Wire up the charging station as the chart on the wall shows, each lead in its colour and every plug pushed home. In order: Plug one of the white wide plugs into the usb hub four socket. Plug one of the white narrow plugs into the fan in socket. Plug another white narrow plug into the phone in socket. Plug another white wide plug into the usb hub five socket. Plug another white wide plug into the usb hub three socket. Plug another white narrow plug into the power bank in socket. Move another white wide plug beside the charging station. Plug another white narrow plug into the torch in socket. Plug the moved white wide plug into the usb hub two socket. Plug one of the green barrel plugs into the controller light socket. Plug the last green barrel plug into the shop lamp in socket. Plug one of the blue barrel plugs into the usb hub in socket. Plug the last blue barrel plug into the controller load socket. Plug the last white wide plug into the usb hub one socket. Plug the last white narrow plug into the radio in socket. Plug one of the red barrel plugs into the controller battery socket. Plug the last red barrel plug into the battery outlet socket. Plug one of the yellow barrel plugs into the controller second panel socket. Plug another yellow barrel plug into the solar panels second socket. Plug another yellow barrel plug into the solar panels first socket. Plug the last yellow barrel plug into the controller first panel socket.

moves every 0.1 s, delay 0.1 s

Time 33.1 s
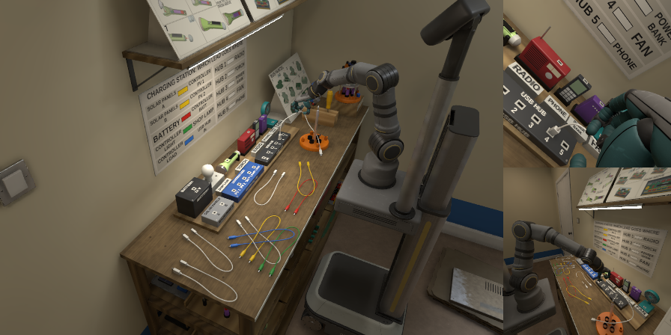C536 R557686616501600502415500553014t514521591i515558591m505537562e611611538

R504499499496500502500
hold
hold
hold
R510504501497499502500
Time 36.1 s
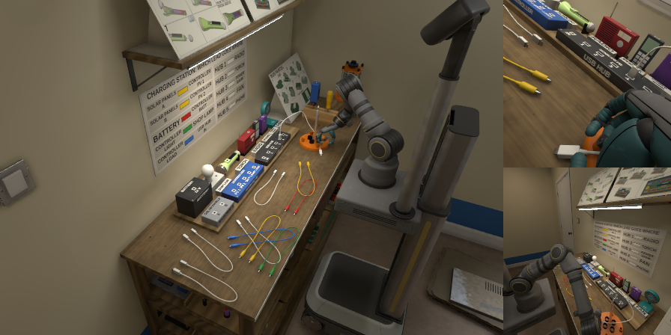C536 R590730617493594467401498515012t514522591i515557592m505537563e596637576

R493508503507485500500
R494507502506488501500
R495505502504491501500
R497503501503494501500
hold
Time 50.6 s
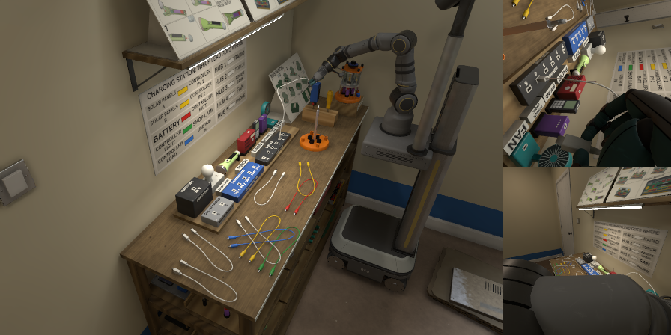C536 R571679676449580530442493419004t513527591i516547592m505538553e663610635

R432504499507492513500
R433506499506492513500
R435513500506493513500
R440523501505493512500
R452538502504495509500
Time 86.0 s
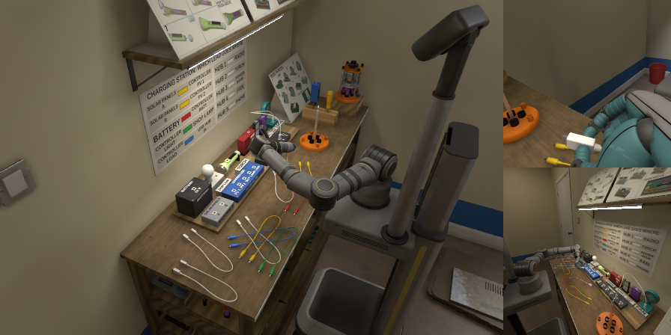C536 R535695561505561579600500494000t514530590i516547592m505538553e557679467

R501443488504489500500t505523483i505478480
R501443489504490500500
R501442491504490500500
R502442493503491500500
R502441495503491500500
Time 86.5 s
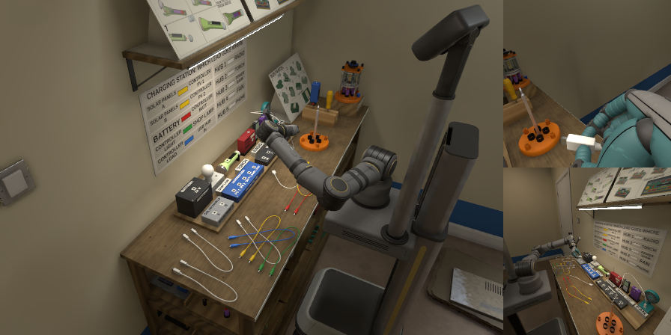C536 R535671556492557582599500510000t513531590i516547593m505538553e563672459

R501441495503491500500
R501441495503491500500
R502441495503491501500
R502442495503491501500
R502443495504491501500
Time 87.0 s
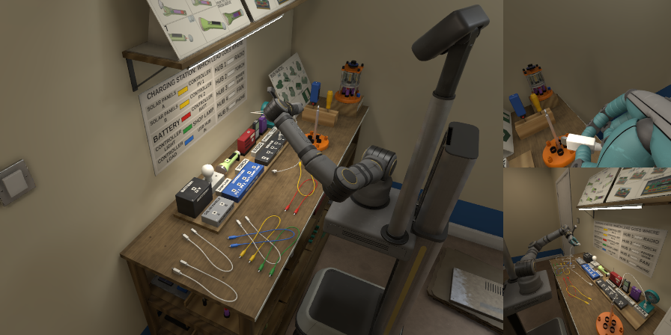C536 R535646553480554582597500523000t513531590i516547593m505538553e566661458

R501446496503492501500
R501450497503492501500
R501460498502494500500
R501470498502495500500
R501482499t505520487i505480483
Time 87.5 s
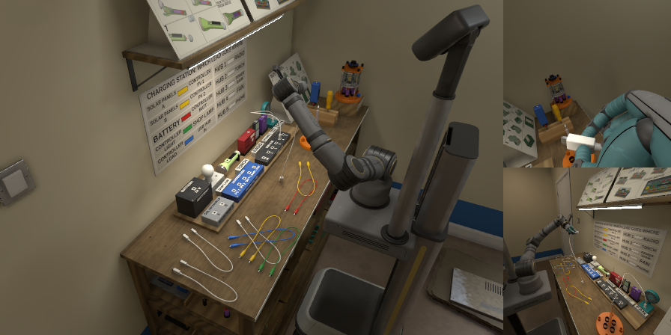C536 R536625551471551581594500534000t513531590i516547593m505538553e569651459

Rt504516490i504483487m500501499
Rt503512493i502487490
Rt503511494i503487491m500500499
hold
R500500502
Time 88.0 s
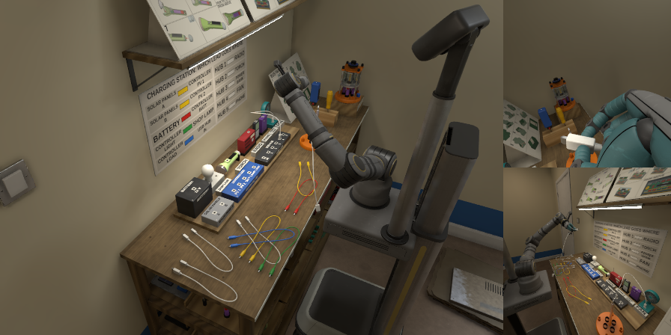C536 R536622551469550581593500536000t514530591i516547593m505538552e570649459

hold
hold
R500500502
hold
R500500502
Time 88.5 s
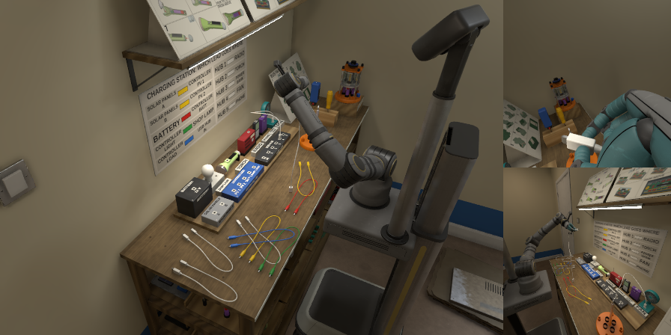C536 R536622551469550581593500536000t514530591i515547593m505538551e570649459

hold
hold
hold
hold
hold
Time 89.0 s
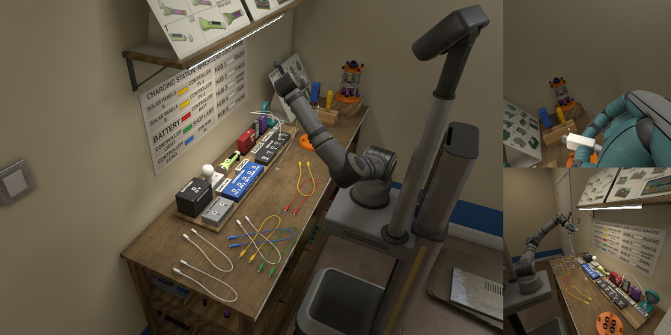C536 R536622551469550581593500536000t514530591i515547593m505538551e570649459

hold
hold
hold
hold
hold
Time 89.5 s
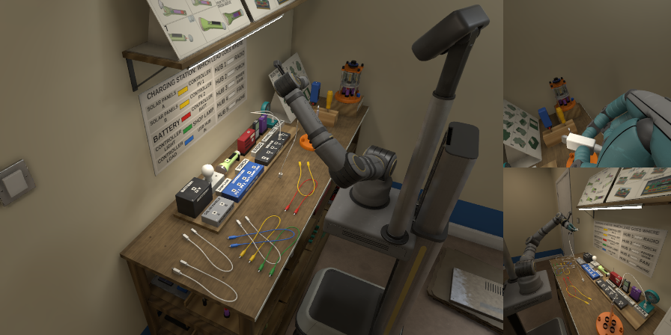C536 R536622551469550581593500536000t514530591i515547593m505538551e570649459

hold
hold
hold
hold
hold
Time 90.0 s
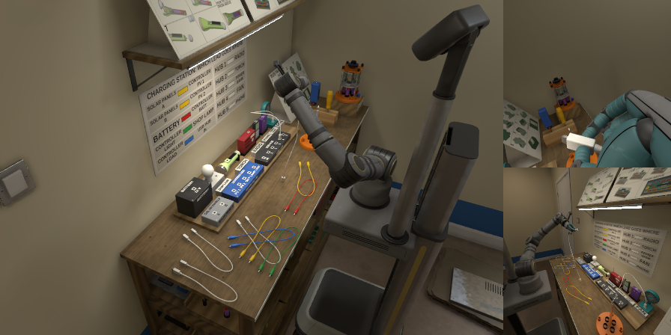C536 R536622551469550581593500536000t514530591i515547593m505538551e570649459

hold
hold
hold
hold
hold
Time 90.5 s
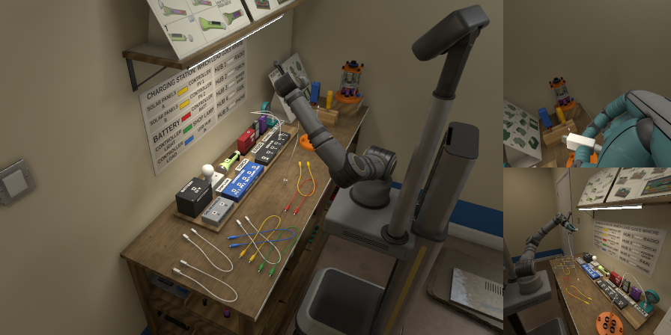C536 R536622551469550581593500536000t514530591i515547593m505538551e570649459

hold
hold
hold
hold
hold
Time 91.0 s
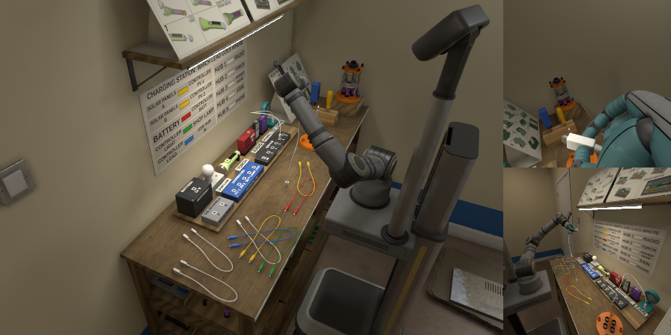C536 R536622551469550581593500536000t514530591i515547593m505538551e570649459

hold
hold
hold
hold
hold
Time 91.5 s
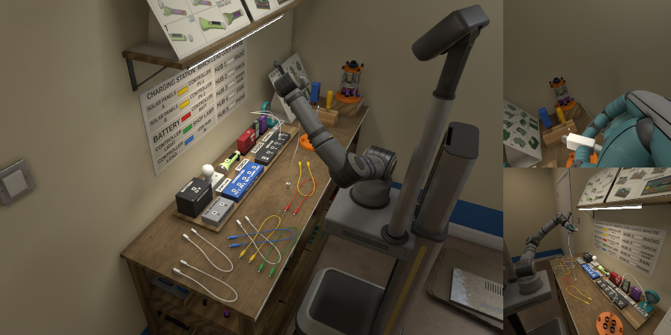C536 R536622551469550581593500536000t514530591i515547593m505538551e570649459

hold
hold
hold
hold
hold
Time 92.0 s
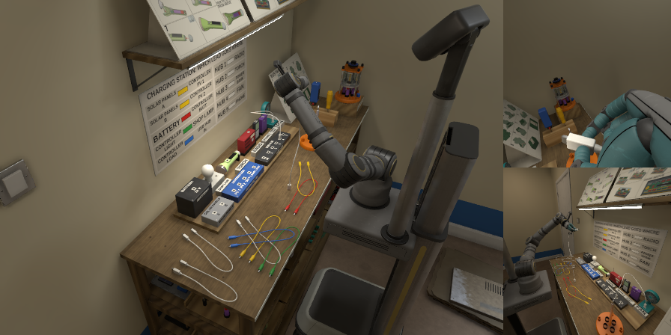C536 R536622551469550581593500536000t514530591i515547593m505538551e570649459

hold
hold
hold
hold
hold
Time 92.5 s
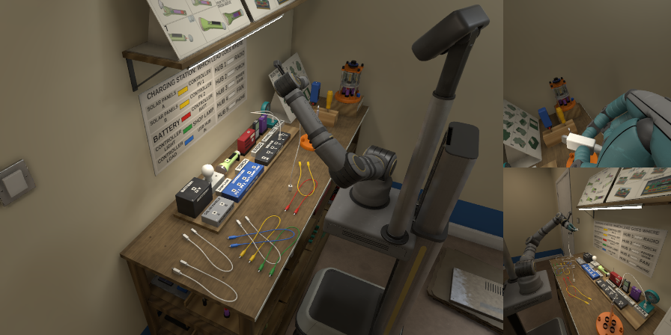C536 R536622551469550581593500536000t514530591i515547593m505538551e570649459

hold
hold
hold
hold
hold
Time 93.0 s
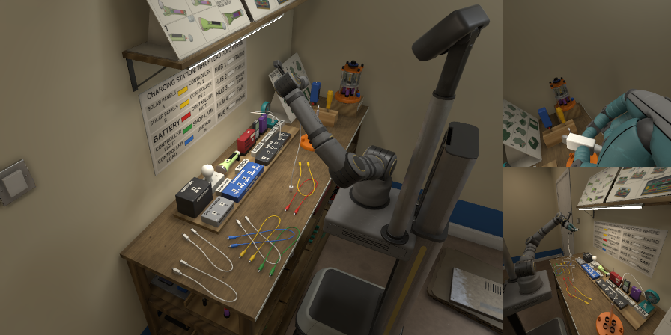C536 R536622551469550581593500536000t514530591i515547593m505538551e570649459

hold
hold
hold
hold
hold
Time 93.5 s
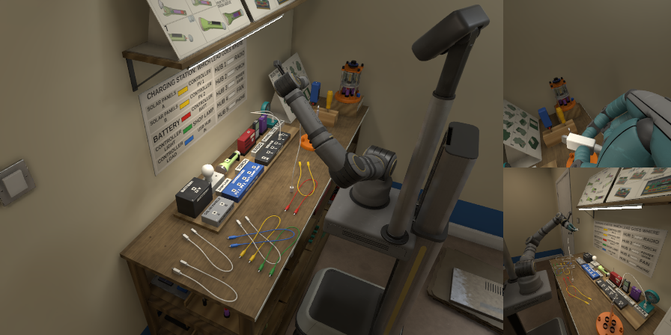C536 R536622551469550581593500536000t514530591i515547593m505538551e570649459

hold
hold
hold
hold
hold
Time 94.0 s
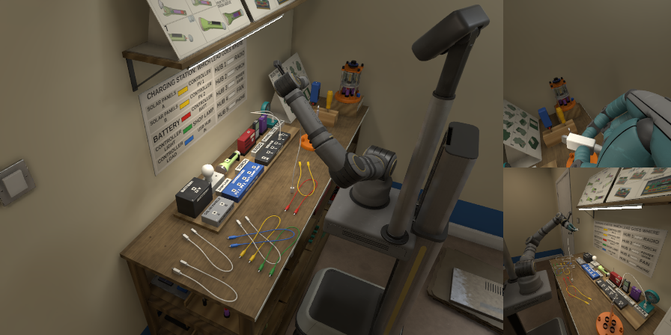C536 R536622551469550581593500536000t514530591i515547593m505538551e570649459

hold
hold
hold
hold
hold
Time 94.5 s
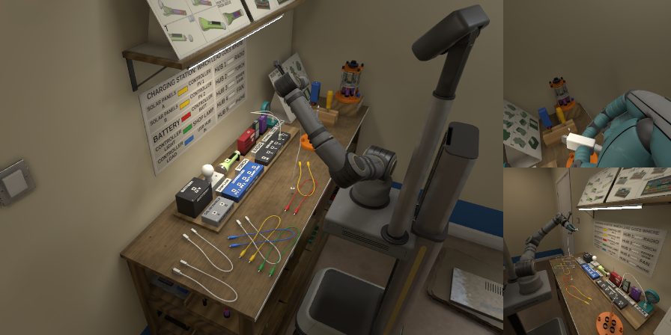C536 R536622551469550581593500536000t514530591i515547593m505538551e570649459

hold
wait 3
R499500502498497499500
R498500503495493498500
R498500504492488497500
R497499504490485495500
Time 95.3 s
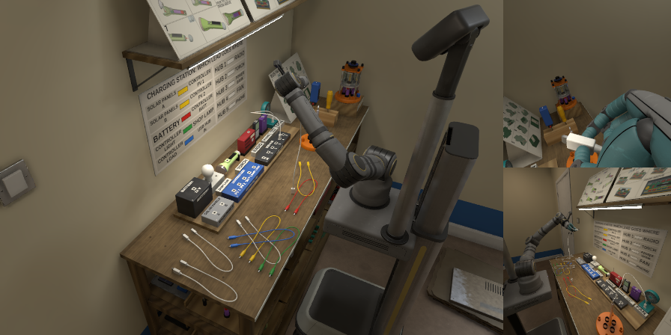C536 R535622551468552579592500538000t514530591i515547593m505538551e570648459

R497499504489483494500
R497500504488483493500
R497500505489482493500
R496500504489482492500
R496500504490482491500
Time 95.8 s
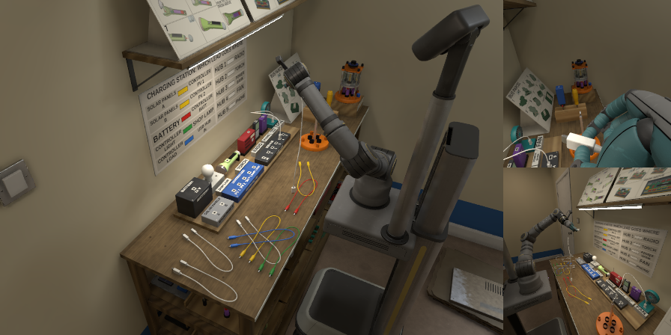C536 R533622552456566561581500559000t514530591i515547593m505538551e577639460

R496500504490482491500
R496500505491482490500
R496499505491482490500
R496499505492483490500
R496500504492483489500
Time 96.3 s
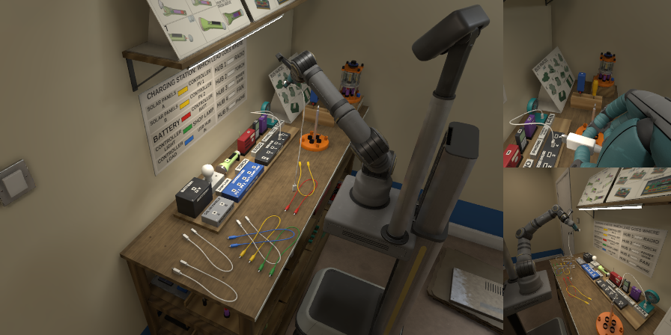C536 R532623552453579539563500578000t514530591i515547593m505538551e584630464

R495500504493482489500
R495500504494482488500
R495500505494482488500
R496500504495482488500
R496499505495483488500
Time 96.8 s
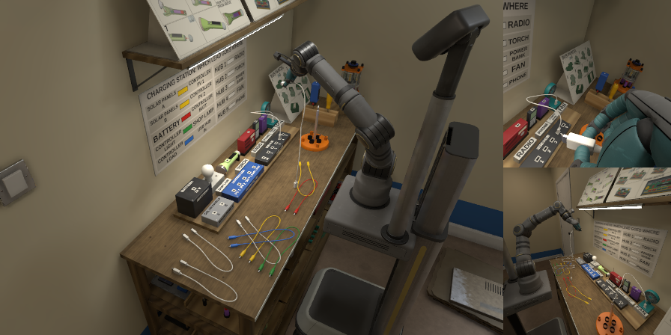C536 R530623553460590519541499591000t514530591i515547593m505538551e588622471

R495500504496483488500
R495500504497483487500
R495500504497482487500
R495500504498482487500
R496500504498483488500
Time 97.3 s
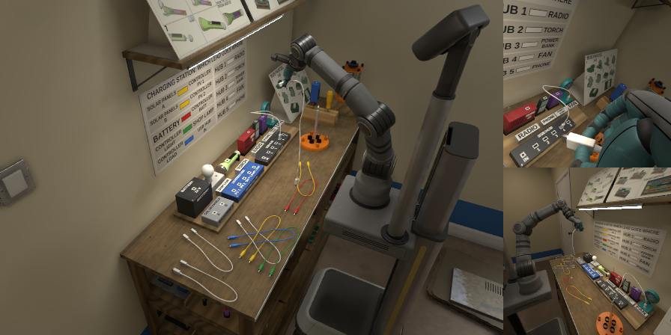C536 R528624553475597505517500599000t514530591i515547593m505538551e589617479

R496500504499485489500
R497499503500488491500
R498500503500492494500
R499500501
hold
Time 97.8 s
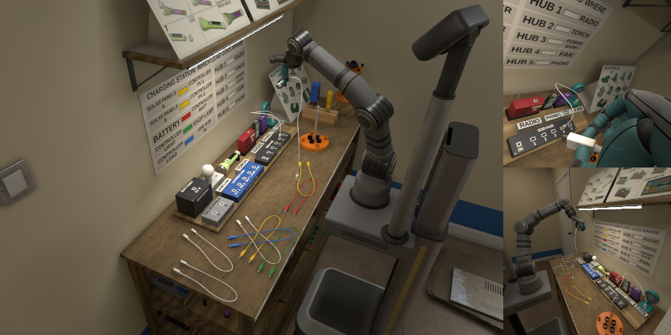C536 R527624554489599500496500600000t514530591i515547593m505538551e590615485

hold
hold
hold
hold
hold
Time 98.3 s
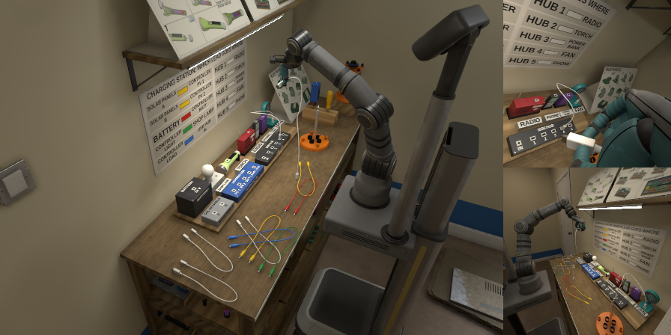C536 R527624554490599499495500600000t514530591i515547593m505538551e590615486

B500496500
B500484501
B500468503
R502500506 B499454504
B499448504
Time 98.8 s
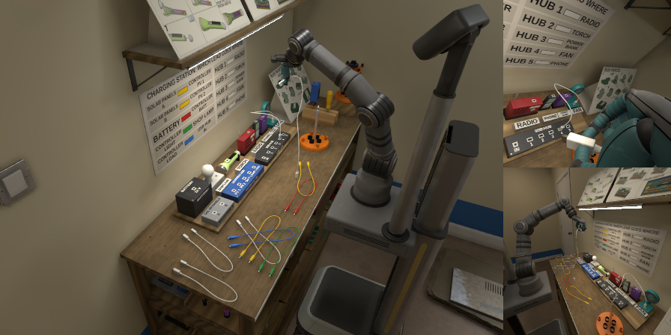C536 R530624559490600500495500600000t514530591i515547593m505538551e593615491

B499449504
B500458503
B500473502
hold
hold
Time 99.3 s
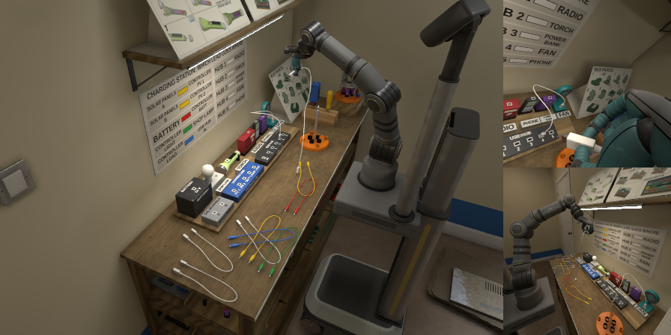C536 R541624579490599499494500600000t514530591i515547593m505538551e603615510

hold
hold
hold
hold
Rt501512494i503487491m500500501
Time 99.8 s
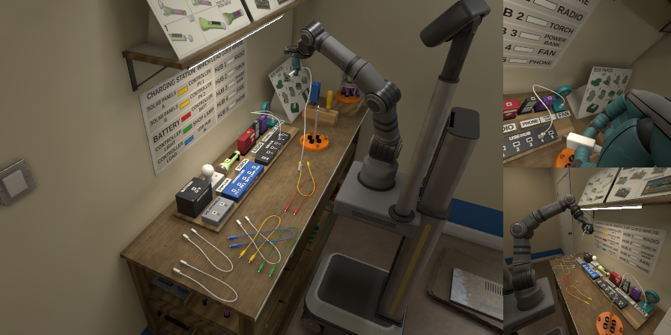C536 R540624578490599499494500600000t514530591i515547593m505538551e604615510

hold
hold
R503506500500496500500
R506514499500492500500
R510524496500485500500
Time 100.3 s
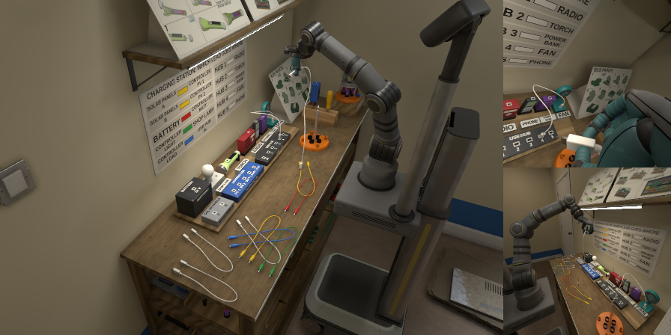C536 R540624578490599499493500600000t513530591i515547593m505538552e604615510

R512531493500481500500
R512535491501478500500t502513493i503486490
R512536490501477500500t503515492i504484488
R512537490501477500500t503517490i504482486
R512537491500477500500t504520488i505481484
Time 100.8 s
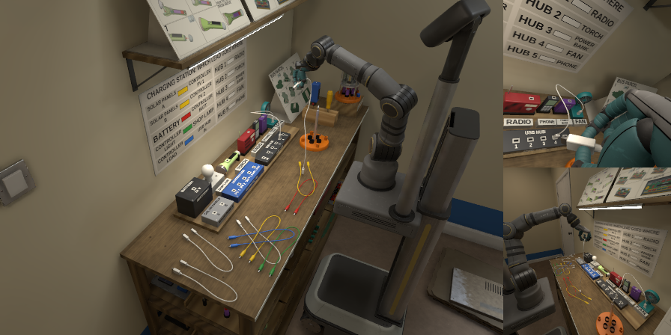C536 R545637575490600497467499594000t513530591i516547593m505538552e615615502

R510538495501478498500t504522486i505479482
R508538501502478497500t505523484i506477479e513501497
R504537511505479494500t504521486i505479482e500499502
R501535522508481491500t503518489i504482485e489497507
R497533532511484489500t503514493i503485489m500500499e482494515
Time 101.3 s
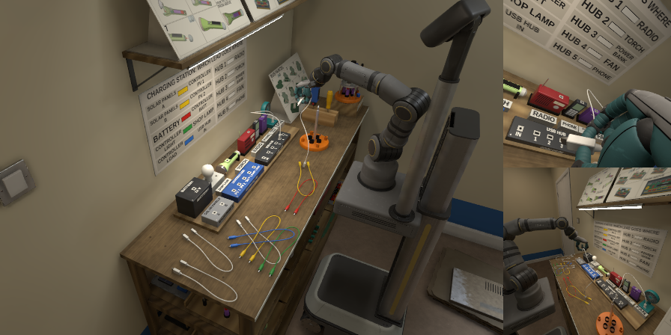C536 R549653573494600498438498579000t513530591i516547593m505538552e622616498

R494531539513487487500t503515492i503484488
R491529544514488487500t504517490i504482486
R489528546515489487500t504519488i504481484m500500501
R485526547515490488500t505521486i505479482
R481524547515490489500t505523483i505478479
